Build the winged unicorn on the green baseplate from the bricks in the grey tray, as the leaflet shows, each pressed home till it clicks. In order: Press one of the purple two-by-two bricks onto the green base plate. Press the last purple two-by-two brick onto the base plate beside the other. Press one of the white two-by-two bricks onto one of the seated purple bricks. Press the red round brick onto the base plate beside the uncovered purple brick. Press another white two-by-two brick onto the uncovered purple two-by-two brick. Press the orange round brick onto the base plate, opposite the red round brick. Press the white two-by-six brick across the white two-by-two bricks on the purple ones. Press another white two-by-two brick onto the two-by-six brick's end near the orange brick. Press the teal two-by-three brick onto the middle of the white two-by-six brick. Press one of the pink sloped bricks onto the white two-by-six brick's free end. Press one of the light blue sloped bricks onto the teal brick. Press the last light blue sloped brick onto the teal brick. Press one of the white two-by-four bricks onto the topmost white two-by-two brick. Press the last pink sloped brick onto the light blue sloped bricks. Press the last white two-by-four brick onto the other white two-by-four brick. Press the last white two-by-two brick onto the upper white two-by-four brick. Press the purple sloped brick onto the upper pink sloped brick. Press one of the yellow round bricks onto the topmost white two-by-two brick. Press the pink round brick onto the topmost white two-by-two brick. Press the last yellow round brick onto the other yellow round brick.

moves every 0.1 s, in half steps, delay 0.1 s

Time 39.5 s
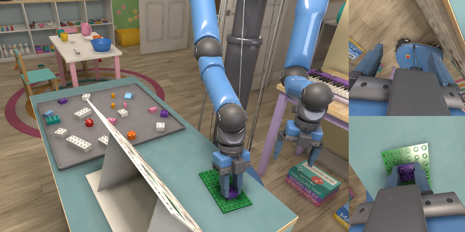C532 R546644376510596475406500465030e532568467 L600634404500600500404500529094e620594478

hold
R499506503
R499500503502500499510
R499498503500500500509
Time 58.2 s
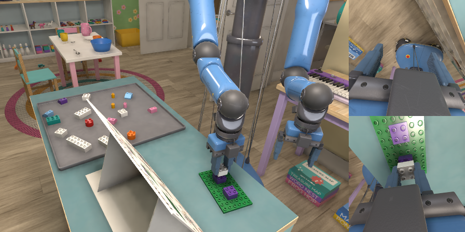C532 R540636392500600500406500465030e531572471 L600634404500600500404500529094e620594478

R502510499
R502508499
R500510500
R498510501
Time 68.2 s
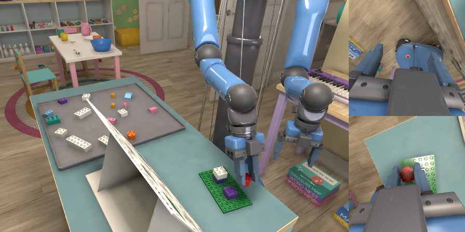C532 R556629372515591461407500464030e534574474 L600635403500600500404500529094e620594478

hold
R498500501
hold
hold
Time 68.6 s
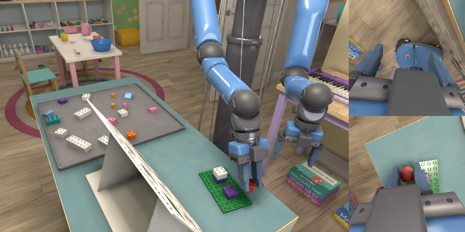C532 R557631370515591461407500464030e535572472 L600634404500600500404500529094e620594478

hold
hold
hold
R501530502500502500500
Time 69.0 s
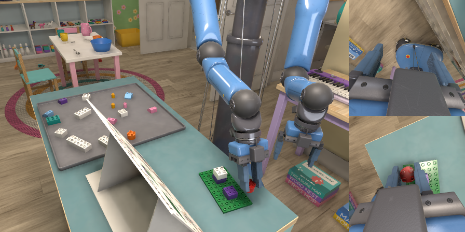C532 R557631370515591461407500464030e535572472 L600634404500600500404500529094e620594478

R501558502
R500550500
R499526498
R498514501
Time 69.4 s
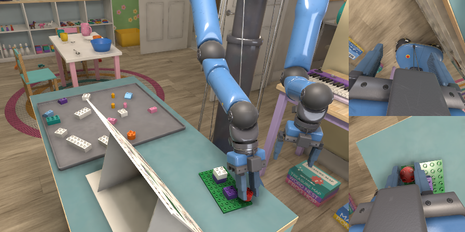C532 R557641370515591461406500465030e535571470 L600634403500600500404500529094e620594478

R499510503
R501510502
R500510500
R500514500
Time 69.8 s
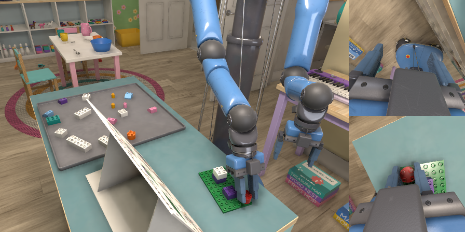C532 R557642370515591460406500465030e535570470 L600634404500600500404500529094e620594478

R501520502
hold
hold
R501508502
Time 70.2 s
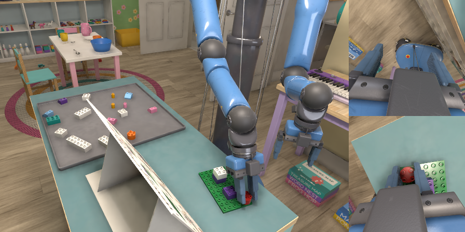C532 R557643370515590460406500465030e535569469 L600634404500600500404500529094e620594479

R501500502502500499510
R501500502502500499509
hold
hold
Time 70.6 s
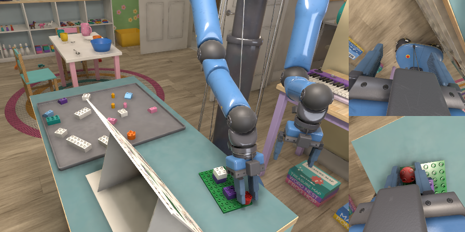C532 R557643370515591461406500465040e535570470 L600635403500600500404500529094e620594478

R500492500
R500474500
R497454503
R482444518500502500500
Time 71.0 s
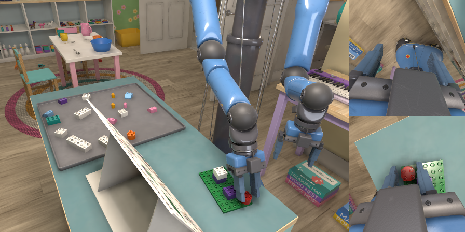C532 R557638370515591461406500465039e535572471 L600634403500600500404500529094e620594478

R464446538501506502504
R444464559503508501500
R427484571503510501500
R419496576503512501500
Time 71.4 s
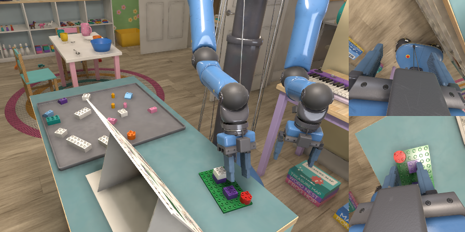C532 R545629382512591461405500470043e530583484 L600634404500600500404500529094e620594478

R416500575504512500500
R415502571504512500500
R414502570503512501500
R411502569503512501500
